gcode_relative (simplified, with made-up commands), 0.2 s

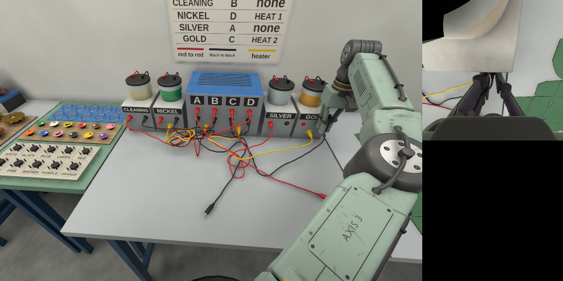R 805 -356 884, 1 -1 -100, 1 -100 1, 11. Base. Camera 240 5 1302, 75 5 -66, 6 -100 0

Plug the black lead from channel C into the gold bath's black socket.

G91 G1 X0.1 Y0.4 Z-0.2 A0.2 B0.1 C0.0 S25.8
